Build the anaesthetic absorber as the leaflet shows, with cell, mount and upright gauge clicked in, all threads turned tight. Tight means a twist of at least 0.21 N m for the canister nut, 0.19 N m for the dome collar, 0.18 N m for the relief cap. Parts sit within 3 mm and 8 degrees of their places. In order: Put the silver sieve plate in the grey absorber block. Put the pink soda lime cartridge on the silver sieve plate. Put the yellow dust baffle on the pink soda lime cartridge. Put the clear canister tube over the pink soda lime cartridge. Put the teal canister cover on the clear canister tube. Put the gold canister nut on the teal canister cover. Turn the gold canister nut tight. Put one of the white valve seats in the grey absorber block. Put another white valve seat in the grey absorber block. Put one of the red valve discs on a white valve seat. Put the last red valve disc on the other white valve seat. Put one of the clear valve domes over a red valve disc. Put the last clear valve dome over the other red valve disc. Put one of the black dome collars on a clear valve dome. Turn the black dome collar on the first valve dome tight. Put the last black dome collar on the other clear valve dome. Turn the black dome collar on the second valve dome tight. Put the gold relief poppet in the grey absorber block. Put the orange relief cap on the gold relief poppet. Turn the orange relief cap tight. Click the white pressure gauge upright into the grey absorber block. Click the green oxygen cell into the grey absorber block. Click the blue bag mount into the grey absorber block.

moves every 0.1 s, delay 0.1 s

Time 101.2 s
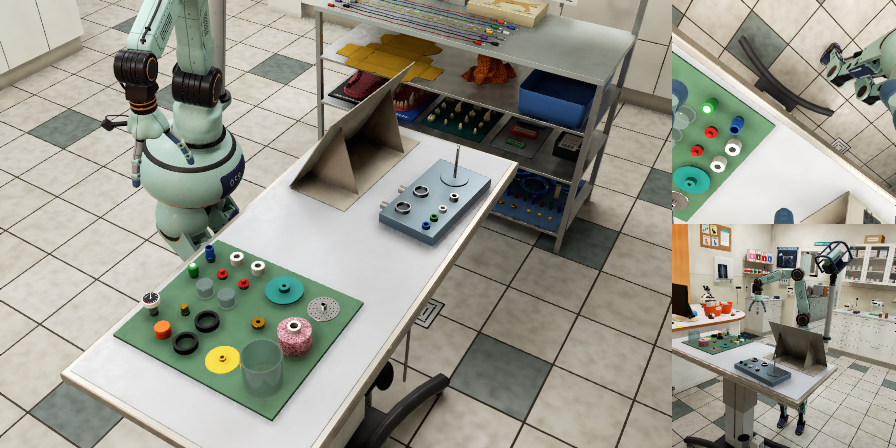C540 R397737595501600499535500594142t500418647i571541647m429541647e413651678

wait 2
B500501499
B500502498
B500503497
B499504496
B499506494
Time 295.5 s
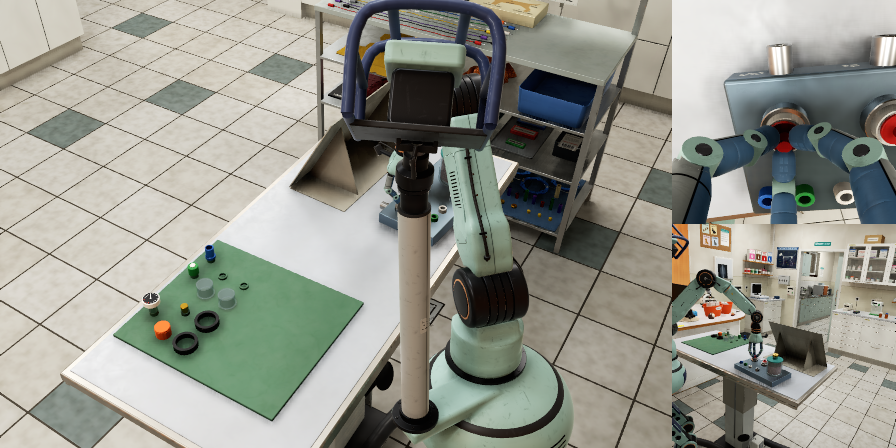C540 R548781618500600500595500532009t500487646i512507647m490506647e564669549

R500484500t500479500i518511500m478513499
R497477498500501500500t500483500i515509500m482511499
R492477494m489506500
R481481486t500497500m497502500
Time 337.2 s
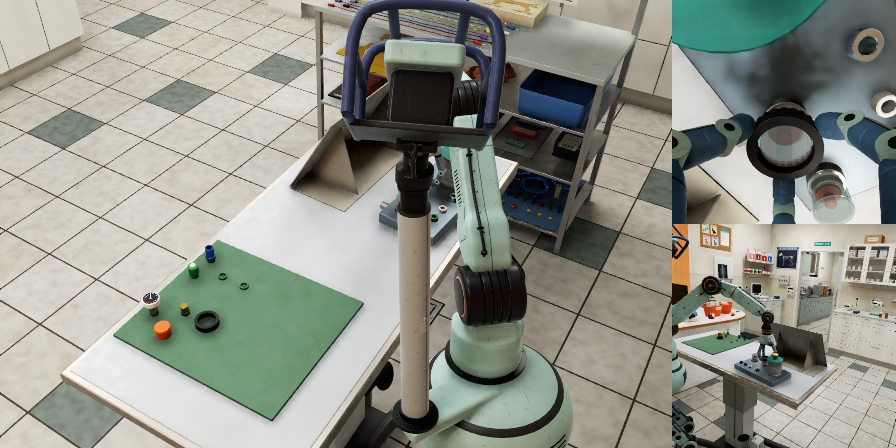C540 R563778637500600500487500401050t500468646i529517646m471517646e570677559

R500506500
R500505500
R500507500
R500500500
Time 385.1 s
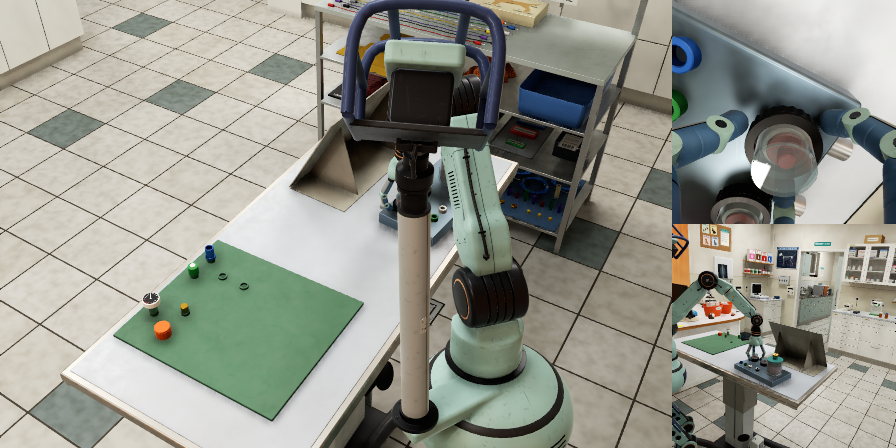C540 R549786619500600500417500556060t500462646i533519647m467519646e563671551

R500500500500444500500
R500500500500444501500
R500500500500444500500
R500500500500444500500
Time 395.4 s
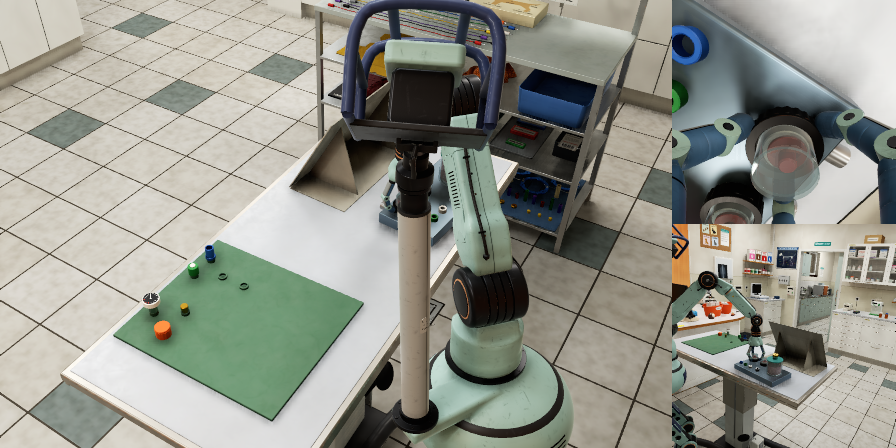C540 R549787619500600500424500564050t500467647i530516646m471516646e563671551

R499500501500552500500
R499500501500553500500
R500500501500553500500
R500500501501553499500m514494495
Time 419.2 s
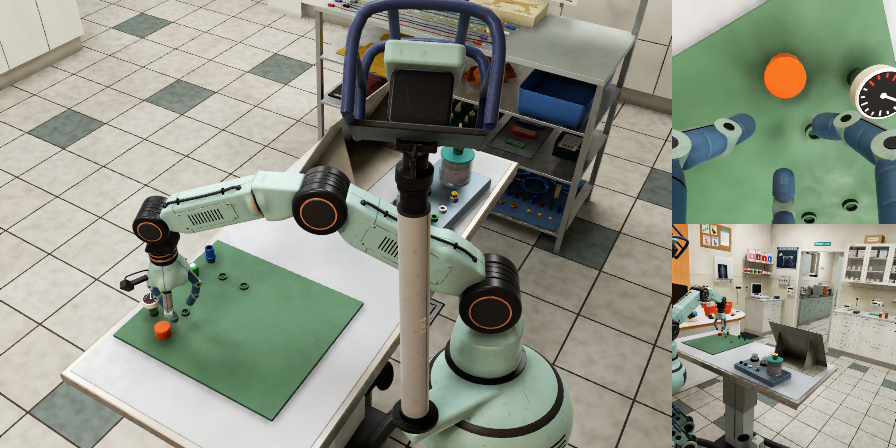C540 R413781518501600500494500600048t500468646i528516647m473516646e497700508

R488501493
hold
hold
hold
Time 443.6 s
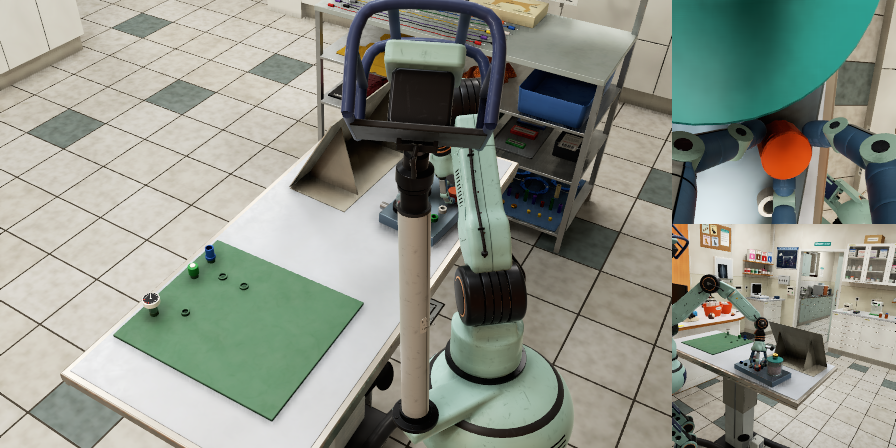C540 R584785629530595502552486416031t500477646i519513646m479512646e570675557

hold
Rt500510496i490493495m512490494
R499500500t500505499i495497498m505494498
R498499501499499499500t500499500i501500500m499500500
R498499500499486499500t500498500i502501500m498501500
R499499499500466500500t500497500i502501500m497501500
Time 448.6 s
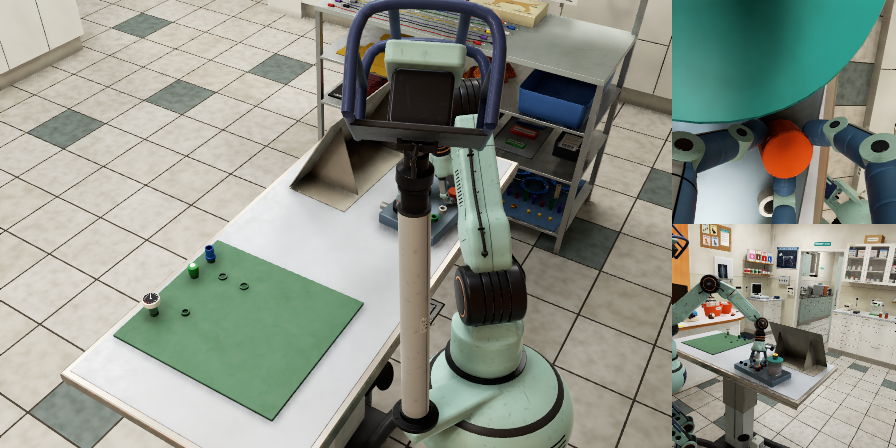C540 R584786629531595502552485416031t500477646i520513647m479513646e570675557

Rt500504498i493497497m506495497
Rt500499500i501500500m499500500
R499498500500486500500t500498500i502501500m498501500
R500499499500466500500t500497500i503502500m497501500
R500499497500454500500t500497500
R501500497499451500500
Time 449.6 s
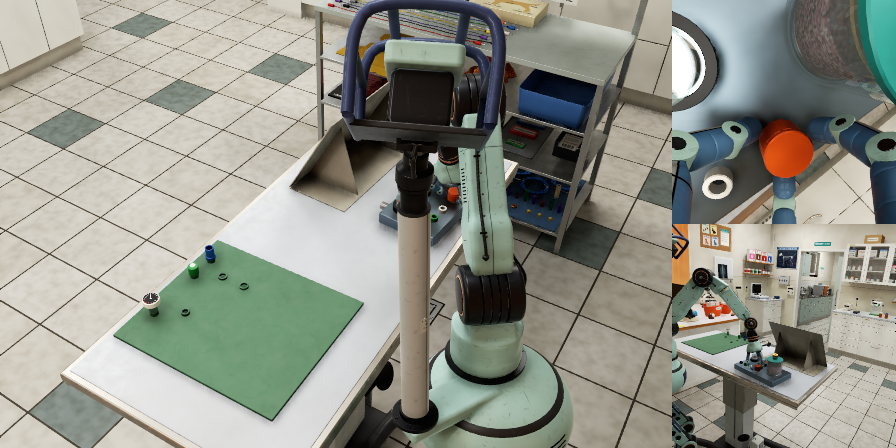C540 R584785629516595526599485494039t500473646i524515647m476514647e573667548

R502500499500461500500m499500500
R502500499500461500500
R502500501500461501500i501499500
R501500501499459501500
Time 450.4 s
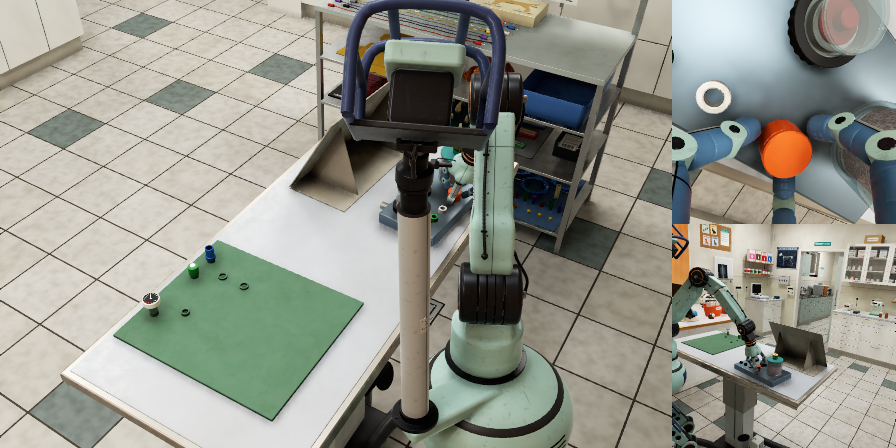C540 R584785629481595524536484592040t500472646i525514647m475514647e583668550

R501500502500450500500
R501500501500456500500
R501500501500475500500
R500500501500492500500
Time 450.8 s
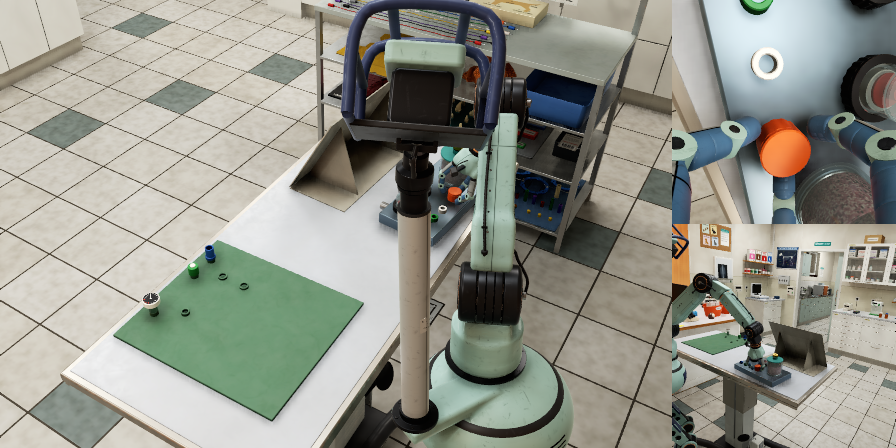C540 R584785629469595505466484593040t500472646i525514647m475514647e587674557

hold
hold
Rt500504500i495498500m504498500
R500501500500504500500
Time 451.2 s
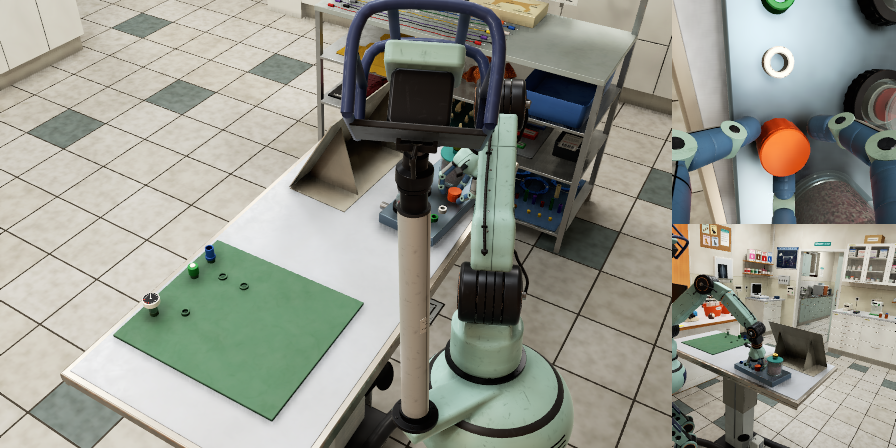C540 R584785629469595503460484590040t500472646i525514647m475514647e587675558

R500501499500522500500t500504500i495497500m504498500
R499500498500540500500t500499500i495497500m504497500
R499500497500548500500t500501500i498499499m501499500
R498500498500550500500t500505499i493497497m506496498
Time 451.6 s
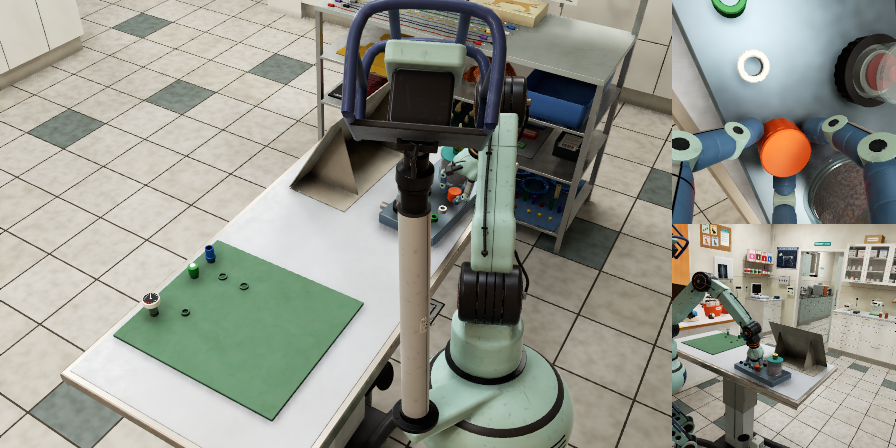C540 R584785629473595515498484599034t500474647i521511648m479513647e586672555

R498500498500550500500t500509497i488494494m511493495
R498500498500549499500t500511495i485492492m515490492
R498500499500545499500
R498500499500541500500t500510496i485492493m513490493
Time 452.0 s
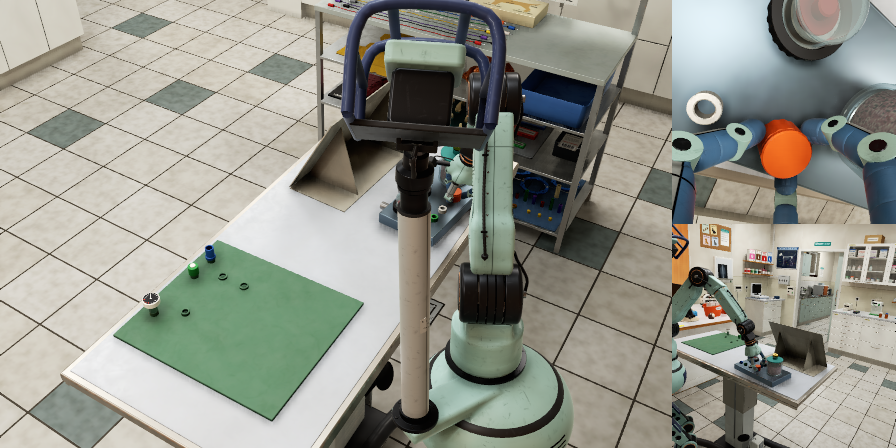C540 R584786629490595529565485574031t500476646i520511647m480513647e581667548

R498499499500539500500
R497499499500538499500
R497499500501538499500
R498499500501541499500
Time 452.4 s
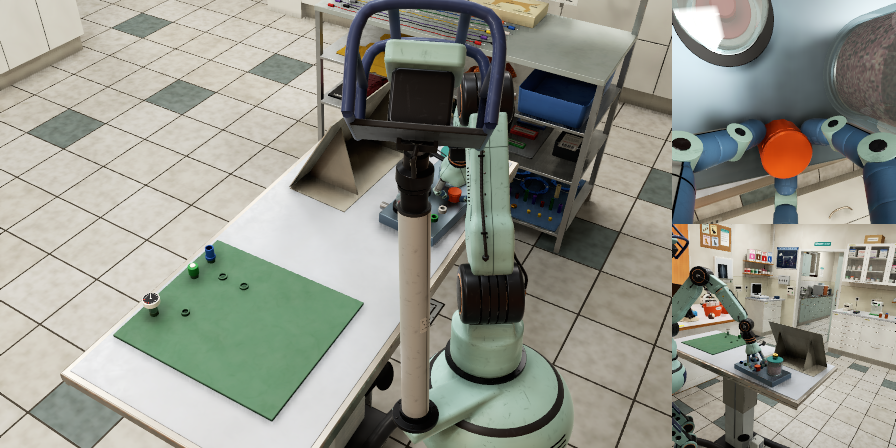C540 R584786629507595530595485526031t500477646i520511647m480513647e576666547

R498499501500544499500
R498499501500546499500
R498499502500548499500
R498499502500550499500
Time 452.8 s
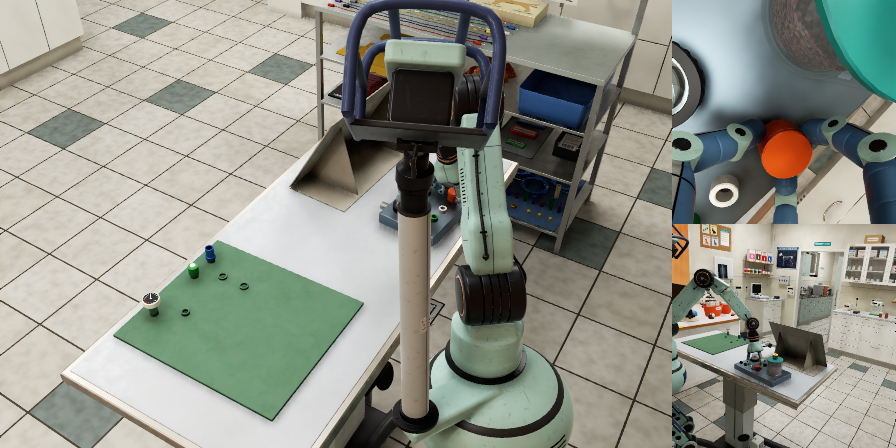C540 R584786629524595519591485462031t500476646i520511647m480513646e572668550

R498498502500550499500
R499498502500538499500
R499499501500517499500
hold
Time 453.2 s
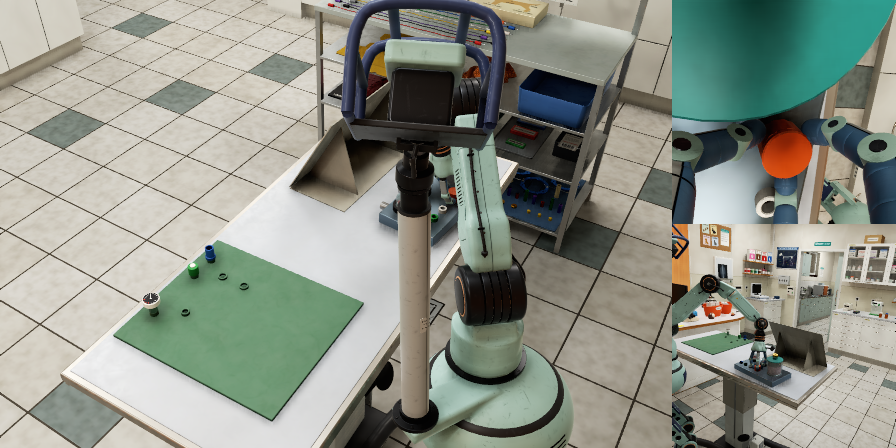C540 R584786629530595502553484417031t500477646i520511647m480513646e570675557

hold
Rt500507498i489495496m509493496
Rt500502499i497498499m503498499
R499498501500494500500t500499500i501501500m499501500
R499499500500476500500t500497500i503501500m497502500
R500499498500459500500t500497500
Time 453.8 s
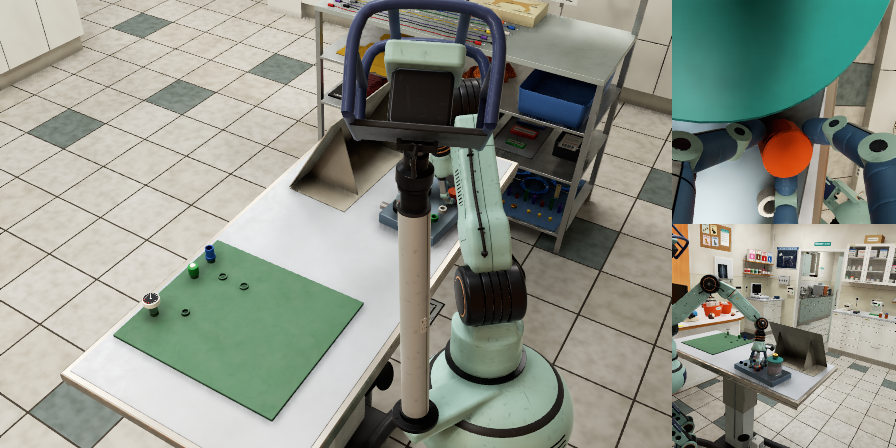C540 R584786629530595503555485418033t500476646i521513648m479514647e570675557

R501499497500451500500t500498500
R501500497500451500500i500500499
R502501498500452500500
R502500499500454500500
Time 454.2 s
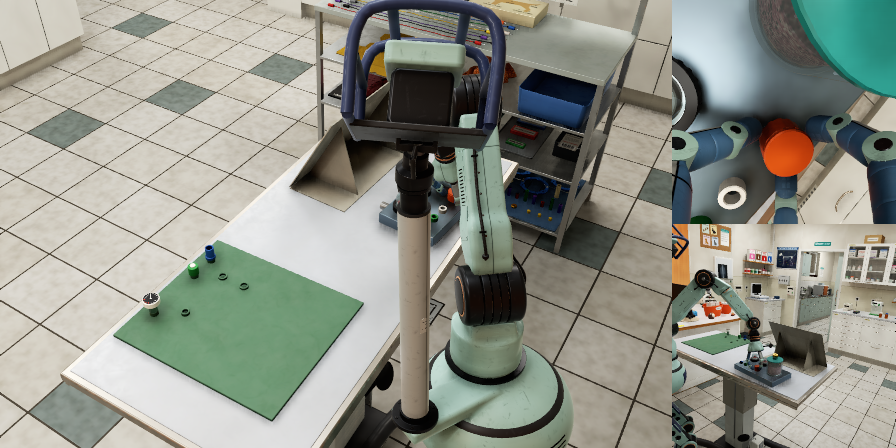C540 R584785629522595521594485469038t500473646i523513647m477515647e572668550

R502500499500458500500
R502500499499460501500i502501500m499500500
R502500500499461501500
R502500501500461500500
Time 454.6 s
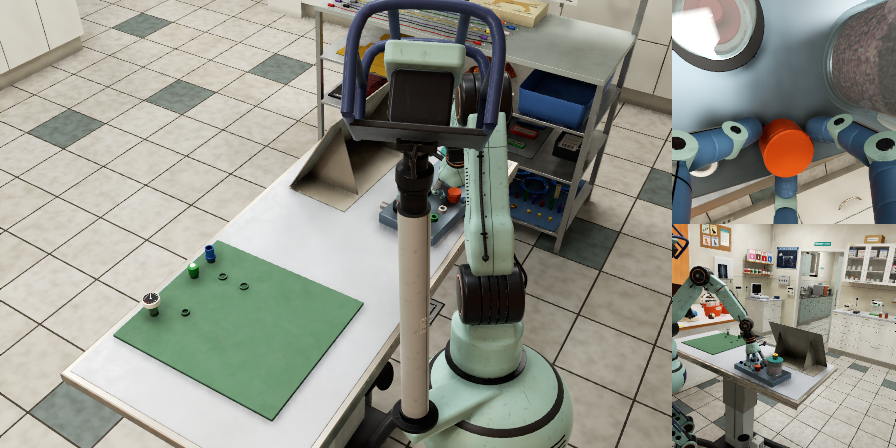C540 R584786628505595530594485532039t500473646i524514647m477515647e576666547

R501500500500460500500t500499500m499499500
R501500500500457501500
R502500501500453501500
R502500502500450500500
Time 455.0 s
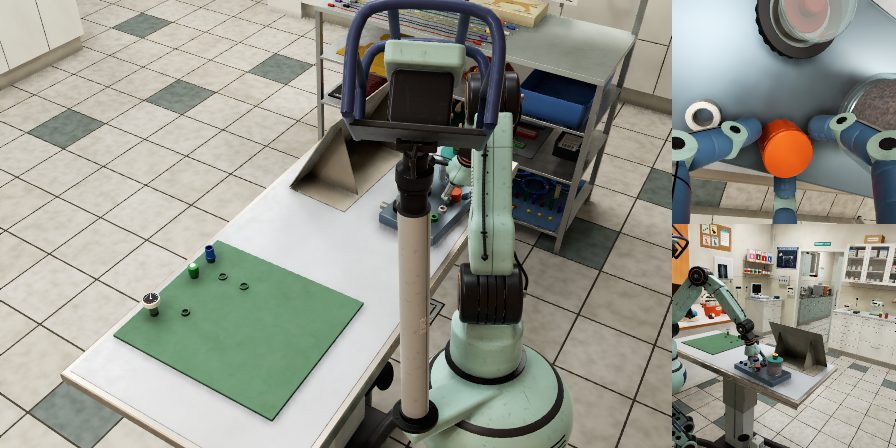C540 R584785629487595528560485579040t500473646i525514647m476515647e581667548

R501500502500450500500
R501500502500450500500
R501500503500451500500
R501501502499465500500
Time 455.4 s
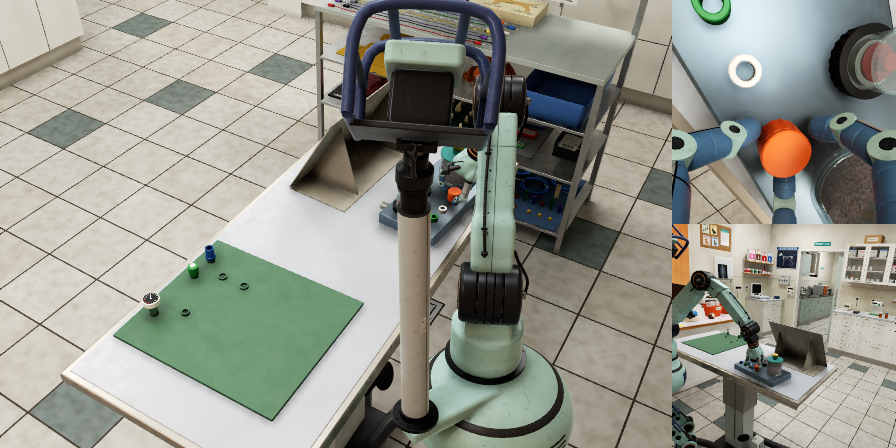C540 R584785629472595513490484598041t500472646i525514647m476514647e586672554

R501501501499485500500
hold
hold
Rt500501501i498499500m502498500
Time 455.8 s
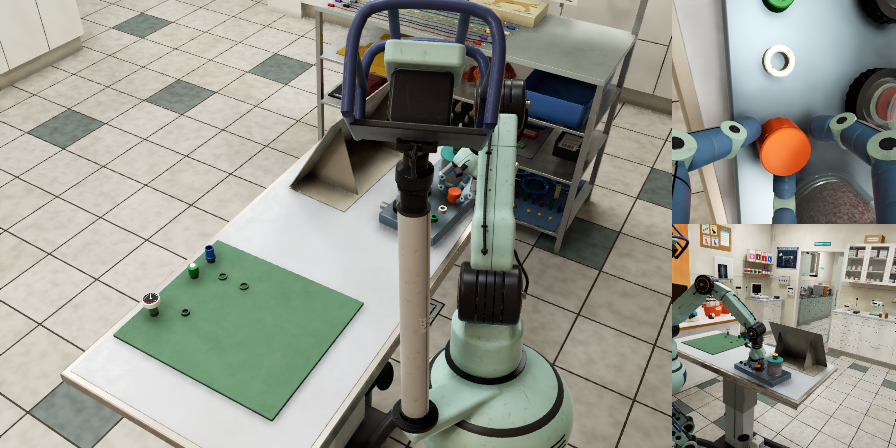C540 R585785629469595502460485590041t500472646i525514647m476514647e587676558

R500500500500504500500t500504501i495497500m505497500
R499500499500521500500
R499500498501539500500t500503500i495497500m505497500
R498500497501548500500t500500499i495497500m500499500
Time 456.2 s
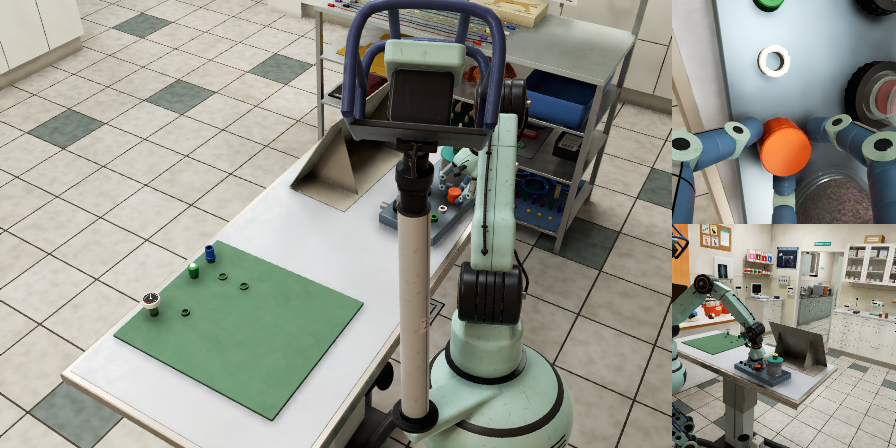C540 R585786629470595506472485595035t500474647i522512647m479513647e586674557

R498500497500550500500t500505498i496498498m504497498
R498500498500551500500t500509497i492495496m509493495
R498500498500549500500t500512496i487493493m515490493
R498500499500545500500t500512496i485493493m515489493
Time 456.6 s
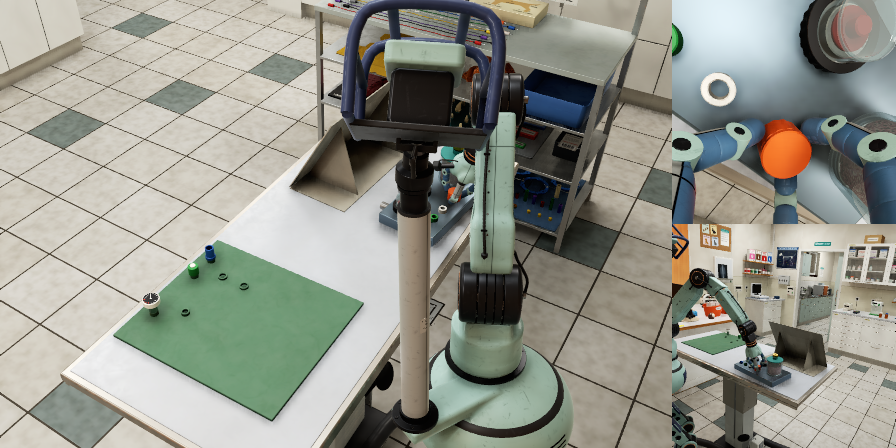C540 R584786629482595525543485589032t500476646i520511647m479514647e582668550

R498499499500541499500
R498499499500539499500
R498499500501539500500
R498499500501539500500
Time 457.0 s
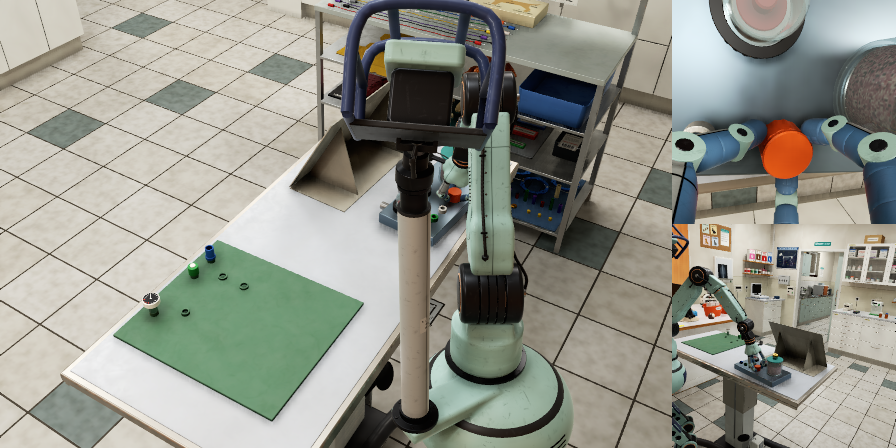C540 R584786629500595530587485546031t500477646i520511647m480514647e577666547

R498499500500541499500
R498499501500544499500
R498499501500547499500
R498499502500549499500
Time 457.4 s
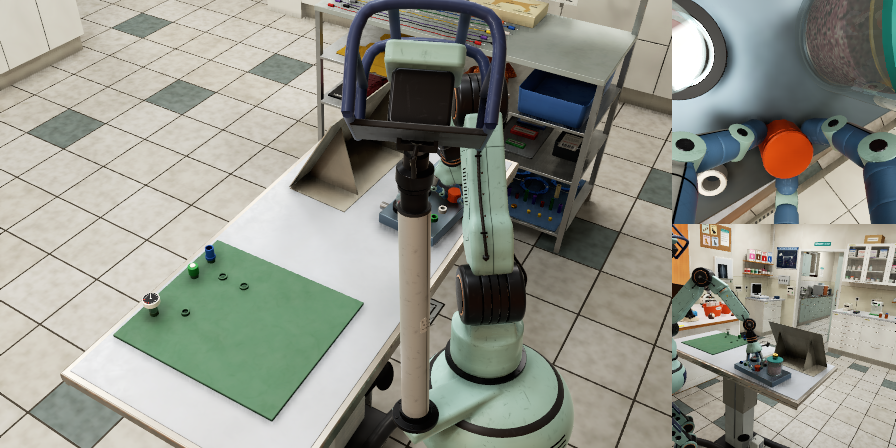C540 R584786629517595525598485488031t500477646i520511647m480514647e573667549

R499499502500550499500
R499498502500550499500
R499499502500538499500
R499499501500517499500
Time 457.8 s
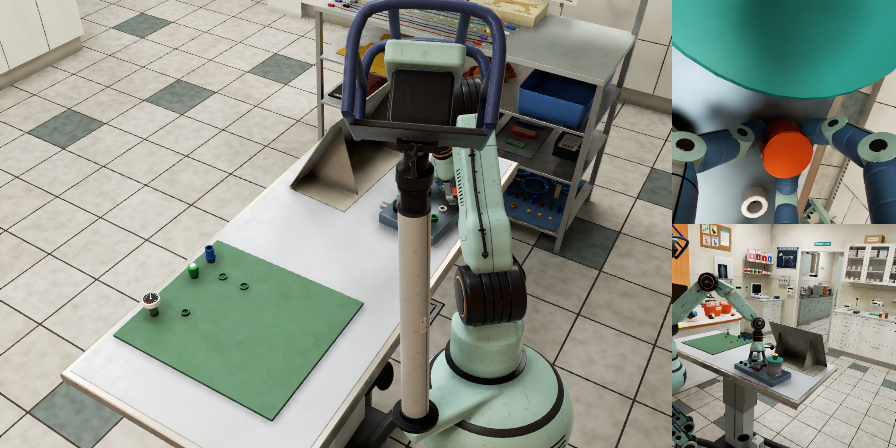C540 R584786629529595506564485425031t500477647i520511647m480514647e570674556

hold
hold
Rt500507497i489496495m510492495
Rt500502499i497499499m503497499
R499498500500495499500t500499500i501501500m499501500
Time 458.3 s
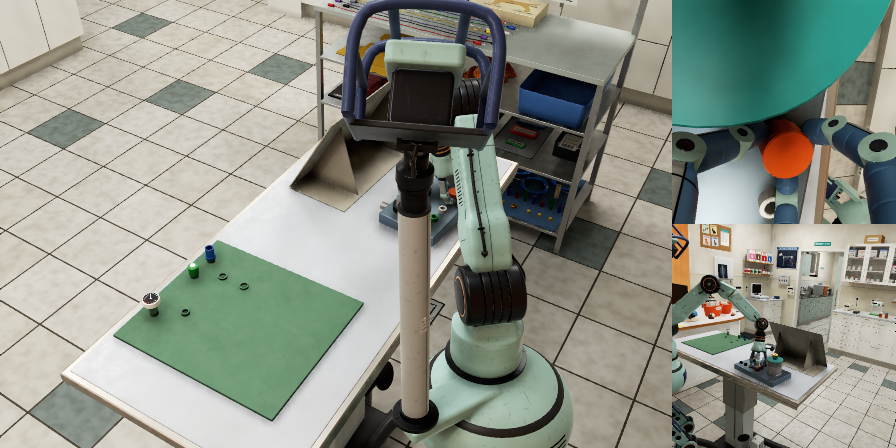C540 R584786629530595502552485416031t500477647i520511647m480514647e570675557

R499499499500478499500t500497500i503501500m497502500
R500499498500462500500t500495500i504502500m496502500
R501499498500455500500t500496500
R501500498500455500500
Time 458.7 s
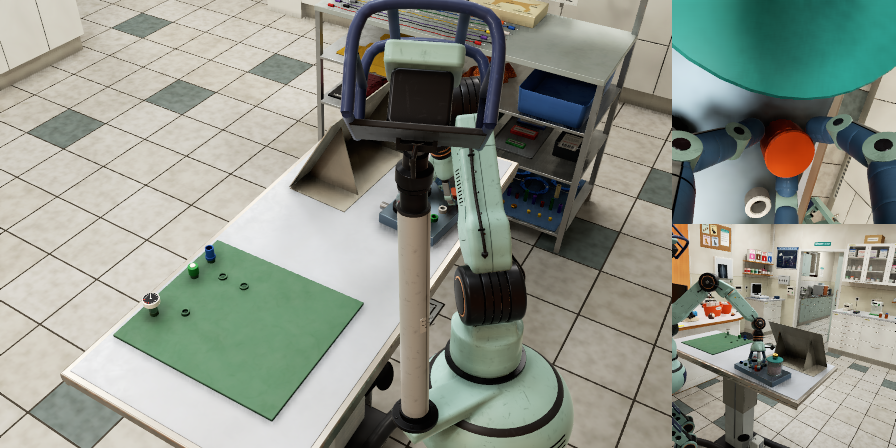C540 R583786629529595511575485435038t500474647i524514647m477516647e570672554

R502501498499455500500i500500499m499499499
R502500498499455501500m500498499
R502500499500458501500
R502500499500461500500
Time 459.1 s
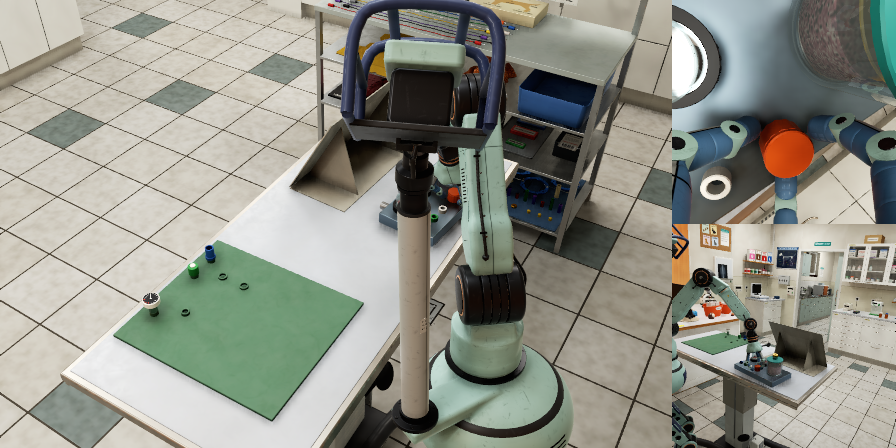C540 R584786629516595526599485497041t500472647i524514647m475516647e573667548

R502500500500461500500m500499500
R501500500500461501500
R502500500500460501500
R502500501500457500500
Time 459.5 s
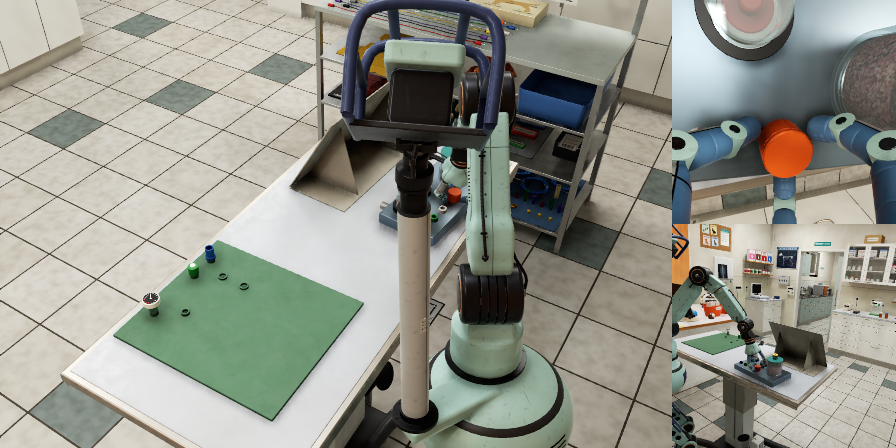C540 R584786629499595531585485551040t500472647i524514646m475515647e578666547

R501500501500455500500
R501500501500453500500
R501500501500461501500
R501500501500479501500
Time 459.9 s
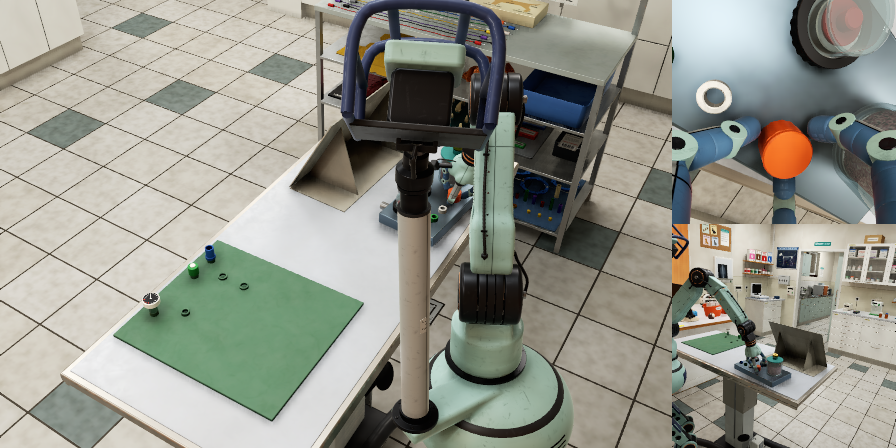C540 R584786629481595524535484592040t500472647i524514646m475514647e583668550

R501500500500493500500
R500500500
hold
Rt500505500i496498500m504497500
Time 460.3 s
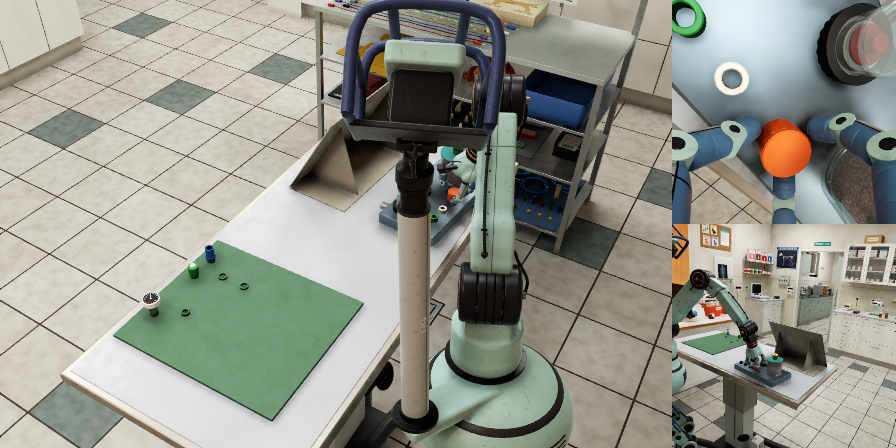C540 R584786629476595520517484597040t500472647i524514646m475514647e584670552

hold
R500500500500506500500t500505500i496498500m505497500
R499500499500519500500t500499500i496498500m500500499
R498500499500530500500t500505498i495497498m506496497
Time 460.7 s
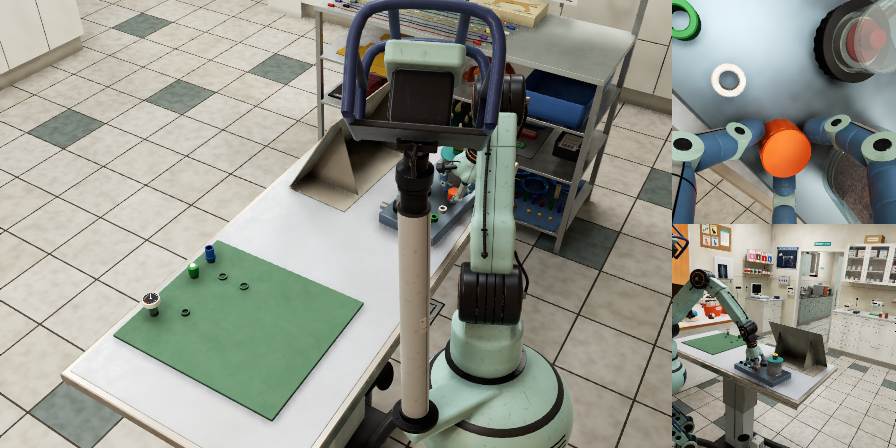C540 R585786629477595521525484596034t500475647i522512647m478513647e584669552

R498500499500534500500t500511496i488493495m513491494
R499500499500533500500t500516493i482490490m520488490
R499500499500531499500i481490490m520487490
R498500500500529499500i481491490m518487490
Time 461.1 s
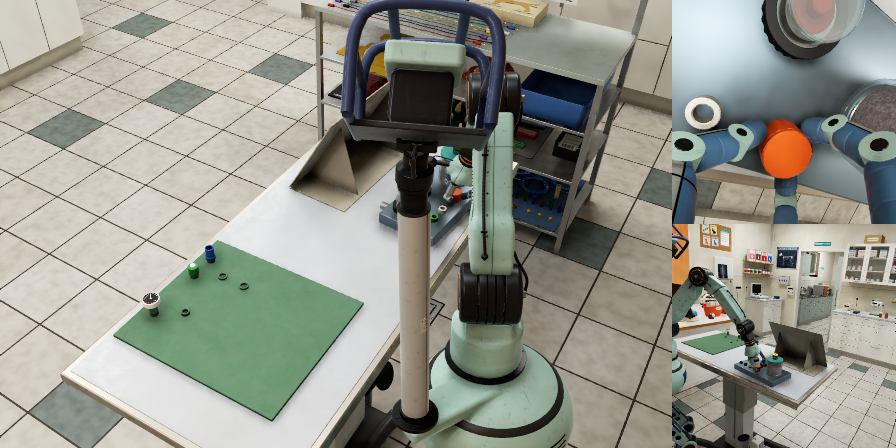C540 R584786629490595529566485573031t500477646i521510646m480514646e581667548

R498499500500529500500
R499499500501528500500
R499499500501528500500
R499499500500528500500
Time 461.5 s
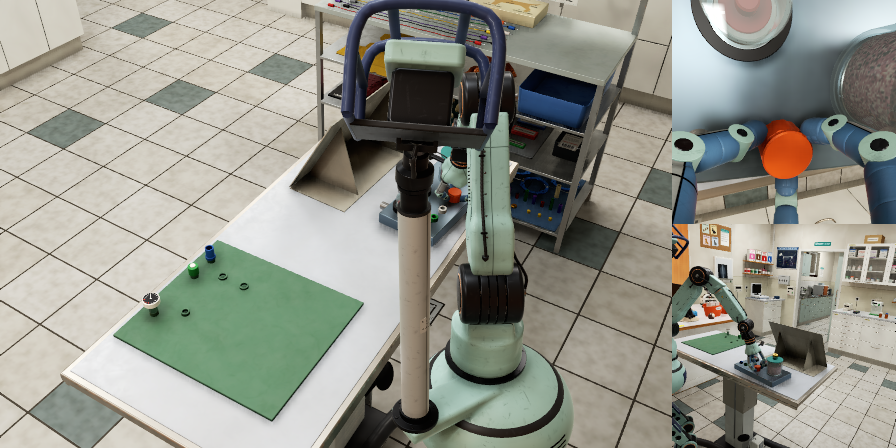C540 R584786629503595531591484540030t500478646i520511646m480514646e577666547

R499499500500528500500
R499499500501528500500
R498499500501529499500i480493490m517486490
R499499501500529499500
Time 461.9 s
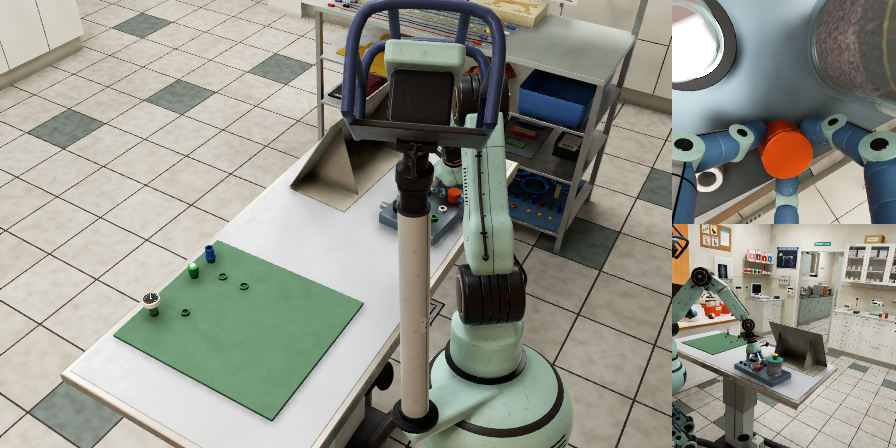C540 R584786629515595527599485500030t500478646i521510646m481514646e574667548

R499498501500529500500
R499498501501526500500
R500500500500499500500t500513495i479495490m516483490
hold
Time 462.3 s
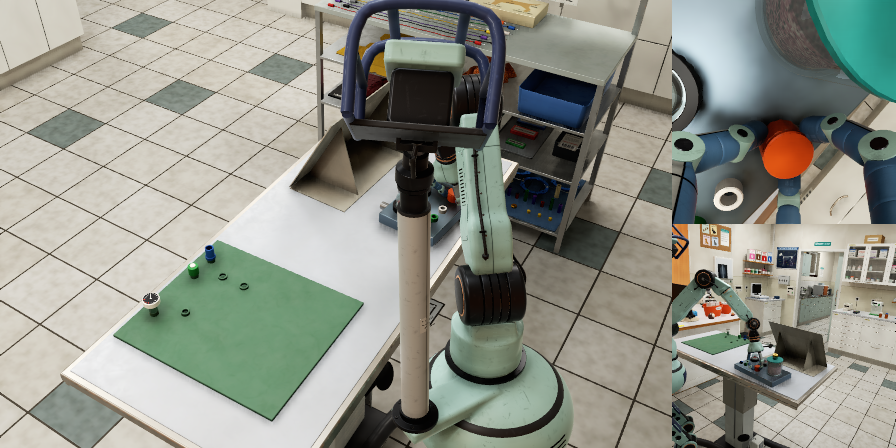C540 R584786629523595520593485466030t500479645i521509646m482516646e572669551

hold
hold
hold
R499499499501510499500
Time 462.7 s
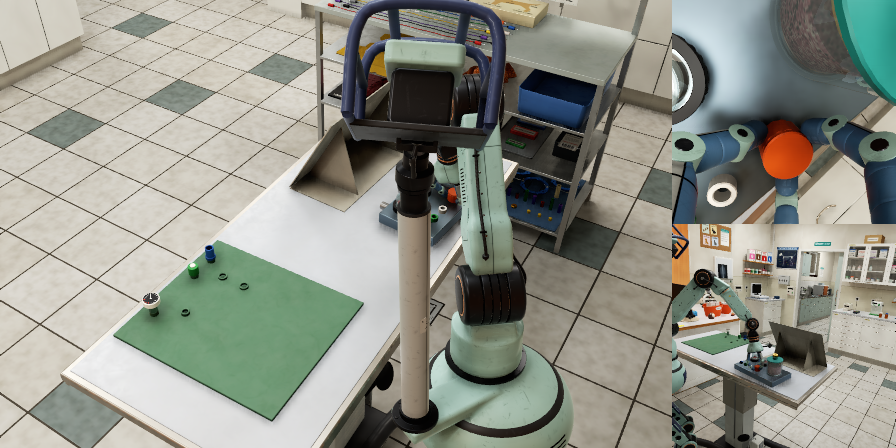C540 R584786629521595521596485475030t500478646i520511646m480514646e572669550

R499498499501518499500
R499498500501514500500i479496490m515483490
hold
Ri477498490m513481490
